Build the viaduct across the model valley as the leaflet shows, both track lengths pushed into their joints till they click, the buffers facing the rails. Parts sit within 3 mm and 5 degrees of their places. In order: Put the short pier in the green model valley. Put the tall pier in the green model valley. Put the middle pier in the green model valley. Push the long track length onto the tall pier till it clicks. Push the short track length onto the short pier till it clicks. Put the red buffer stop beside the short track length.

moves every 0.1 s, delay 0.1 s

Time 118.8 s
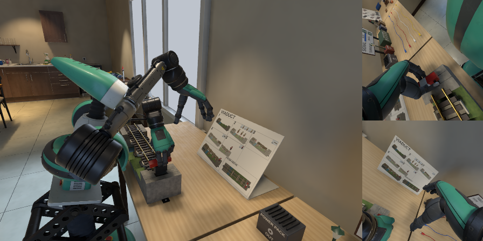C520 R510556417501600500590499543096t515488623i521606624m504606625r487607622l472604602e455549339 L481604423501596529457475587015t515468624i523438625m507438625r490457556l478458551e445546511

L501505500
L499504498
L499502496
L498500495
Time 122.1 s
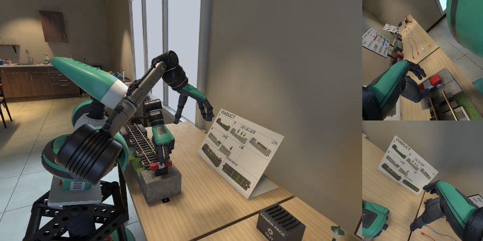C520 R510556417501600500590499543096t515488623i521606624m504606625r487607622l472604602e455549339 L481602427504600499455503589034t515478624i523429625m506429625r490460560l478461555e443554529

L499463499r500500504l501500502
L500470499
L500480499r500500502
L500490500l500500502
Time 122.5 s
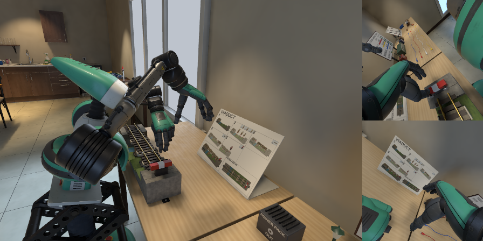C520 R509556417501600500590499543096t515488623i521606624m504606625r487607622l472604602e455549339 L481589426504600499456503590034t515478625i523429625m506429625r490460565l479461557e441550528

Lr500500501
Ll500500502
L500499500
hold
hold
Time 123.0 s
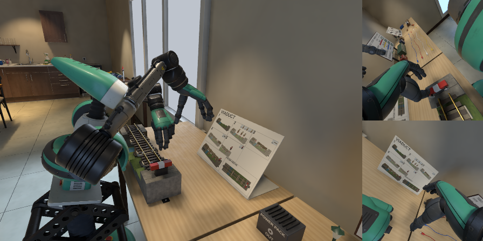C520 R510556417501600500590499543096t515488623i521606624m504606625r487607622l472604602e455549339 L481587426504600499456503590034t515478625i523429625m506429625r490460566l479461559e441549527

hold
hold
hold
hold
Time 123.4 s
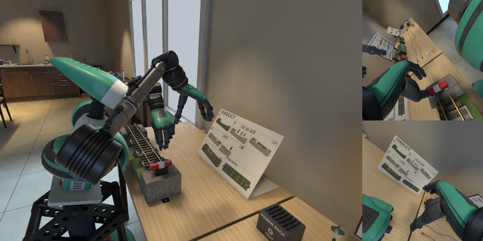C520 R510556417501600500590499543096t515488623i521606624m504606625r487607622l472604602e455549339 L481587426504600499456503590034t515478625i523429625m506429625r490460566l479461560e441549527

hold
hold
hold
hold
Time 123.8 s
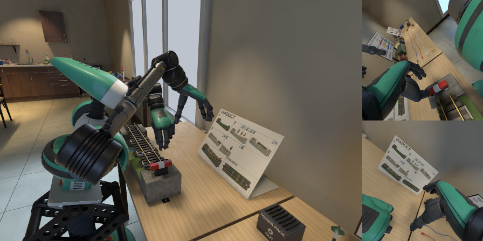C520 R510556417501600500590499543096t515488623i521606624m504606625r487607622l472604602e455549339 L481587426504600499456503590034t515478625i523429625m506429625r490460566l479461560e441550527

done
